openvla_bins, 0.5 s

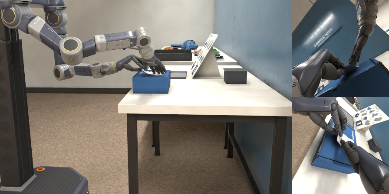R 18 -79 1523, 3 98 22, 37 -21 90, 31, tips 56 104 74, 26 144 95, 5 157 98, -18 145 97, -40 123 85. L -14 -144 1617, 90 43 4, -43 88 22, 0, tips 16 -41 124, 23 -50 126, 4 -53 124, -12 -45 120, -27 -49 109. Base. Camera 1090, -1 -98 -21

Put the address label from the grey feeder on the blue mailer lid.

128 129 128 128 128 128 76 128 128 128 128 128 129 127 127 129 128 128 128 128 128 128 128 128 128 128 128 128 0 128 128 128 128 128 128 128 128 128 128 128 128 128 128 128 128 128 128
